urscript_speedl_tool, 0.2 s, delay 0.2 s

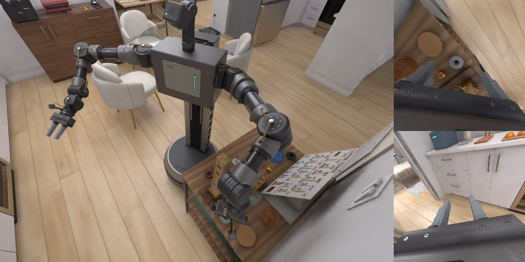R -754 763 589, -31 33 -89, -94 0 33, 44. L 144 811 199, 1 100 3, -94 0 33, 110. Base. Camera 953, 2 77 64, 100 -2 0

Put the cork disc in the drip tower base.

speedl(in_tool([0.000, 0.000, 0.000, 0.00, 0.00, 0.00]), a=5) # right
rq_move(153) # right
speedl(in_tool([0.023, -0.089, 0.077, 0.02, 0.19, -0.67]), a=5) # left
rq_move(0) # left
set_base([0.000, 0.000, 0.00])
